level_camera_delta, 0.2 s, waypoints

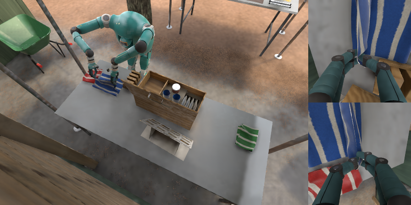R -648 1264 1026, -6 89 -45, -41 -43 -80, 0, tips 0 -2 144, 12 1 146, -12 3 147. L -434 1270 944, -21 92 -34, 40 40 83, 0, tips 0 4 146, 12 -2 147, -12 -2 146. Base. Camera 1382, -3 87 49, 100 3 0

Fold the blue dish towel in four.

R522553547487500502501t500525483i500479488m500477486 L523552549489500508500t500472481i500524485m500522487 B500500500
